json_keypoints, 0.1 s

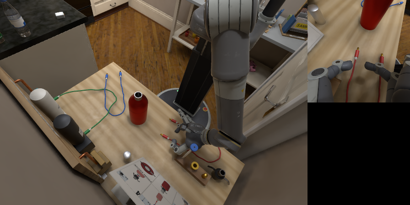R 496 141 54, 11 -60 -79, -93 -33 13, 30, tips 0 -28 158, 30 125 157, 0 26 160, -30 125 157. Camera 816 195 792, -46 -29 -84, -63 77 8
{"arm": {"points": [483.0, 213.0, 149.1, 519.6, 148.9, 51.1, 472.5, 132.1, 57.5], "thumb": [0.0, -28.3, 158.1], "index": [30.3, 124.8, 156.8], "middle": [0.0, 25.5, 160.2], "ring": [-30.3, 124.7, 156.9]}}

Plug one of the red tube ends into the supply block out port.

{"arm": {"points": [482.6, 212.9, 149.2, 519.2, 149.2, 51.0, 472.1, 132.5, 57.2], "thumb": [0.0, -28.1, 158.1], "index": [30.3, 125.2, 157.0], "middle": [0.0, 25.4, 160.5], "ring": [-30.3, 124.5, 157.0]}}
